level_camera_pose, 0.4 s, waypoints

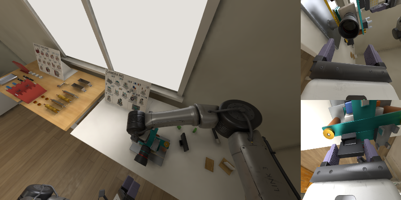R -53 536 164, 0 100 0, 90 0 -43, 66. L -88 639 -29, 48 4 87, 45 -87 -21, 82. Base. Camera 778, 0 80 60, 100 0 0
R487634291500600500590500457066 L478660243548504587545413479082 B500500500

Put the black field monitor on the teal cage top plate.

R489622291500600500591500459066
